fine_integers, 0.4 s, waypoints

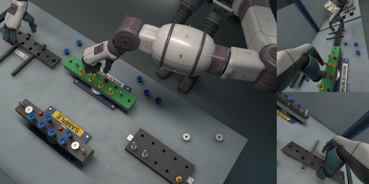R 790 -416 79, 0 0 -100, 100 5 0, 71, tips 22 12 154, 30 104 155, 6 104 155. L 741 -20 149, 3 1 -100, -70 72 -1, 13, tips 21 -35 153, 23 -81 155, 9 -55 91. Base. Camera 1088 429 1058, -36 -27 -89, -63 78 2
78951,-41643,7890,-21682,-22720,24,7105,2156,1214,15352,2958,10360,15483,555,10358,15465,74079,-2005,14875,-11674,28864,17,1281,2117,-3466,15329,2321,-8083,15498,876,-5492,9147,0,0,0

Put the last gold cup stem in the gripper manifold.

79022,-41552,7846,-21683,-22721,49,7098,2161,1166,15353,2957,10390,15483,554,10338,15461,77669,12524,14402,-11700,28912,119,1270,2112,-3476,15329,2318,-8060,15495,876,-5392,9247,7,-2,-1
